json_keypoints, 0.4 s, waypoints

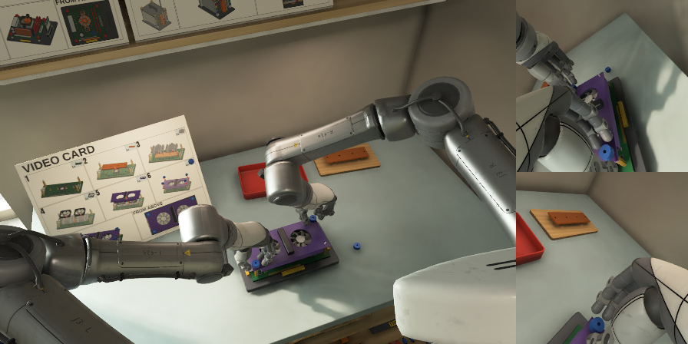R 606 -86 905, 0 0 -100, 26 -97 0, 24, tips 15 30 135, 25 70 136, 7 71 136, -11 44 71. L 525 97 905, 0 0 -100, -25 97 0, 24, tips 15 -31 134, 26 -70 135, 7 -70 136, -11 -43 71. Base. Camera 33 224 1734, 67 -19 -72, -31 -95 -3
{"right": {"points": [606.4, -85.4, 1025.2, 600.3, -64.2, 905.2, 611.8, -107.0, 905.2], "thumb": [15.2, 30.3, 134.6], "index": [25.4, 70.5, 135.6], "middle": [6.7, 71.1, 135.5], "ring": [-10.9, 43.6, 71.1]}, "left": {"points": [524.8, 97.1, 1024.8, 519.8, 118.2, 904.8, 530.8, 76.0, 904.8], "thumb": [15.3, -30.7, 134.4], "index": [25.9, -70.5, 135.2], "middle": [6.7, -70.5, 135.6], "ring": [-10.5, -43.4, 70.9]}, "base": [0.0, 0.0, 0.000]}

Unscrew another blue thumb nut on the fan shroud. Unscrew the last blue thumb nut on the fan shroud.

{"right": {"points": [606.7, -85.0, 1025.3, 610.4, -63.2, 905.3, 601.9, -106.7, 905.3], "thumb": [15.4, 30.3, 134.6], "index": [26.0, 71.1, 134.8], "ring": [-10.9, 43.6, 71.2]}, "left": {"points": [526.6, 97.9, 1025.2, 530.9, 119.6, 905.3, 522.6, 77.0, 905.1], "thumb": [15.7, -30.8, 134.5], "index": [25.9, -69.8, 135.1], "ring": [-10.5, -43.2, 71.0]}, "base": [-0.1, 0.1, 0.000]}
